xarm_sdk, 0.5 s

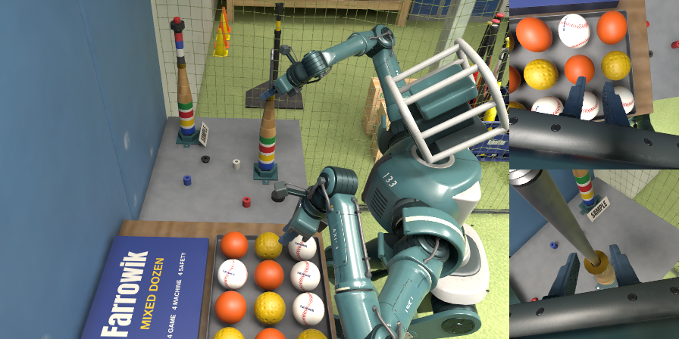R 486 -277 335, 65 -28 -71, -40 -92 0, 43. L 345 249 295, 42 -6 -91, -13 -99 0, 24. Base. Camera 305 870 1030, 14 -74 -66, -98 -21 2
right.set_servo_cartesian([486.3, -276.9, 335.1, -179.7, -44.8, -24.0])
right.set_gripper_position(333)
left.set_servo_cartesian([344.7, 249.0, 294.5, 179.9, -24.8, -7.6])
left.set_gripper_position(189)
base.move(0.0, 0.0, 0.0)

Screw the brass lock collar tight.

right.set_servo_cartesian([486.1, -273.0, 334.5, -179.5, -44.6, 31.6])
left.set_servo_cartesian([344.8, 249.0, 294.4, 180.0, -24.8, -7.6])
base.move(-0.2, -0.1, 0.0)
